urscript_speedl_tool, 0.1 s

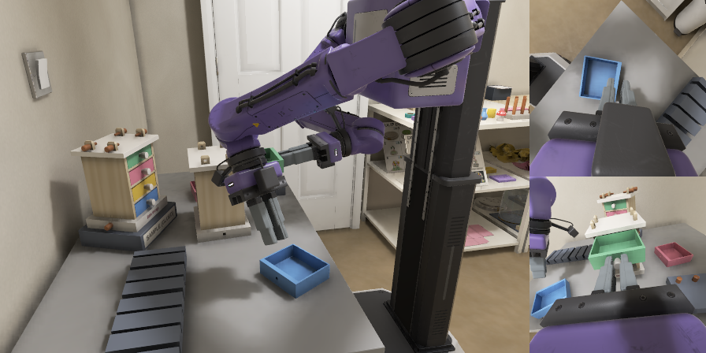R 40 278 831, -96 17 -21, -22 0 98, 14. L 7 332 571, 32 87 -39, -77 0 -64, 14. Base. Camera 428, -1 36 93, 100 3 0

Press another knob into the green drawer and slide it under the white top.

speedl(in_tool([0.011, 0.001, 0.040, 0.00, 0.00, 0.00]), a=5) # right
rq_move(255) # right
speedl(in_tool([0.000, 0.000, 0.000, 0.00, 0.00, 0.00]), a=5) # left
rq_move(216) # left
set_base([0.000, 0.000, 0.00])
